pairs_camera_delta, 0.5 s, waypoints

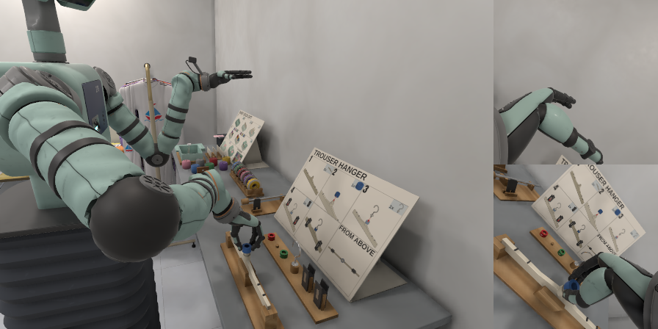R -2 206 683, -1 94 34, 95 -10 31, 15, tips 13 25 104, 18 52 105, 3 54 105. L -19 -304 919, 83 16 -54, -55 37 -75, 81, tips 13 10 103, 18 -89 104, 3 -89 105. Base. Camera 539, 2 -94 -34

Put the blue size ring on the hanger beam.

R: position x=+0 y=+3 z=+1 grip=-15 thumb thumb_x=+1 thumb_y=+12 thumb_z=-4 index index_x=+0 index_y=-8 index_z=-3 middle middle_x=+0 middle_y=-5 middle_z=-2 | L: position x=+0 y=+0 z=+0 rotation rx=+0.0 ry=+0.0 rz=-0.1 | base forward=+0 left=+0 turn_left=+0.0
